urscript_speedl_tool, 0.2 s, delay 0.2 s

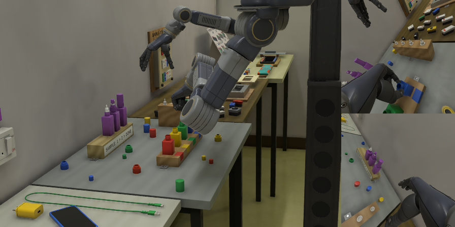R -67 332 1973, 0 100 0, -98 0 -19, 96, tips 15 -12 123, 21 106 124, 4 106 125, -13 107 122, -28 104 102. L 43 482 1746, 2 100 0, 64 -1 -77, 5, tips 14 -33 124, 15 -62 125, 7 -44 64, -10 -42 58, -22 -41 52. Base. Camera 576, -1 26 97, 100 4 0

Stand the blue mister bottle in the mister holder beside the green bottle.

speedl(in_tool([0.000, 0.000, 0.000, 0.00, 0.00, 0.00]), a=5) # right
rq_move(0) # right
set_thumb([0.000, 0.000, 0.000]) # right
set_index([0.000, 0.000, 0.000]) # right
set_middle([0.000, 0.000, 0.000]) # right
set_ring([0.000, 0.000, 0.000]) # right
set_little([0.000, 0.000, 0.000]) # right
speedl(in_tool([-0.003, -0.003, -0.007, 0.00, 0.00, 0.00]), a=5) # left
rq_move(236) # left
set_thumb([-0.003, 0.026, 0.003]) # left
set_index([0.000, -0.022, 0.003]) # left
set_middle([-0.002, 0.000, -0.006]) # left
set_ring([0.000, 0.000, 0.000]) # left
set_little([0.000, 0.000, 0.000]) # left
set_base([0.000, 0.000, 0.00])
